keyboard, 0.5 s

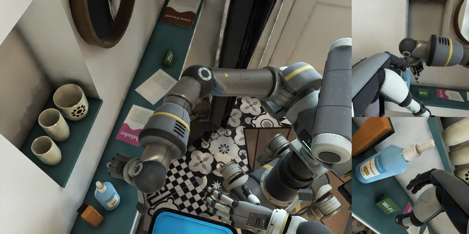R -138 821 285, 10 94 33, -97 1 26, 51, tips 12 7 104, 20 71 106, 5 71 105, -9 34 55, -18 33 50. L 120 695 197, -39 57 72, 91 38 19, 81, tips 13 10 103, 18 -89 104, 3 -89 105, -11 -90 102, -24 -88 86. Camera 954, 0 87 49, 100 0 0

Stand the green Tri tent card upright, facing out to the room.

R> d1 r2 s1 x1
